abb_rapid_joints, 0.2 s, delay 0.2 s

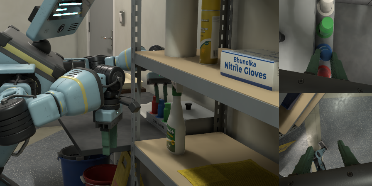R joints 123 94 -74 130 100 -102 62, 341 -428 135, 1 -1 -100, -42 -91 0, 55. L joints 116 30 -65 68 -88 94 127, 643 179 121, 1 -36 -93, -100 0 -1, 24. Torso joints 310. Base. Camera 197 -1641 576, 18 96 -22, 98 -19 1
T_ROB_R: MoveAbsJ [123.2,93.9,-73.5,130.3,100.2,-102.2,62.5], vmax, fine, tool0;
T_ROB_R: g_MoveTo 54.7;
T_ROB_L: MoveAbsJ [115.5,30.2,-65.2,67.8,-87.5,93.7,127.1], vmax, fine, tool0;
T_ROB_L: g_MoveTo 23.6;
Set_torso [309.7];
Set_base [0.0,0.0,0.0];

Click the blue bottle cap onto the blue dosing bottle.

T_ROB_R: MoveAbsJ [123.2,93.9,-73.5,130.3,100.3,-102.3,62.5], vmax, fine, tool0;
T_ROB_L: MoveAbsJ [116.2,29.7,-65.5,67.4,-87.5,94.7,127.5], vmax, fine, tool0;
T_ROB_L: g_MoveTo 0.0;
Set_base [0.1,0.0,0.0];
